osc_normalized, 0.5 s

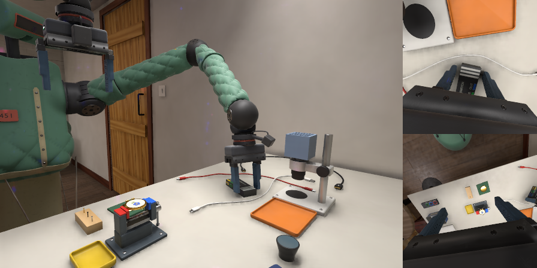R 637 79 1116, 0 0 -100, 0 100 0, 110. L 825 449 843, 16 -5 -99, -33 -94 0, 60. Camera 1168 -54 1090, -72 67 -16, 68 73 1

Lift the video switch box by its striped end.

[-0.002, -0.001, 0.001, 0.000, 0.000, 0.000, -1.00, -0.001, -0.002, -0.024, -0.007, -0.005, -0.001, 0.40]
